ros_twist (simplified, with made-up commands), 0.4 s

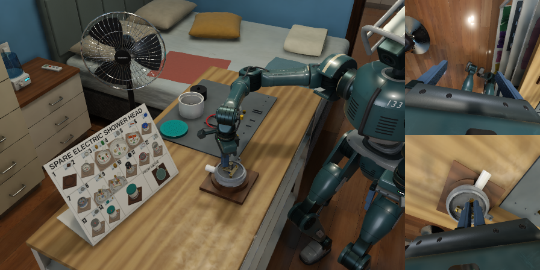R 542 -268 893, -1 -1 -100, -39 -92 1, 7. L 436 276 1036, 0 0 -100, 22 -98 0, 110. Base. Camera 1212 490 1802, -47 -63 -61, -80 60 0

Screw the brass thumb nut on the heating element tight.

right_twist: {linear: {x: -0.002, y: -0.001, z: 0.000}, angular: {x: 0.00, y: 0.00, z: 0.00}}
right_gripper: {position: 0.020}
left_twist: {linear: {x: 0.000, y: 0.000, z: 0.000}, angular: {x: 0.00, y: 0.00, z: 0.00}}
left_gripper: {position: 0.110}
cmd_vel: {linear: {x: 0.000, y: 0.000}, angular: {z: 0.000}}
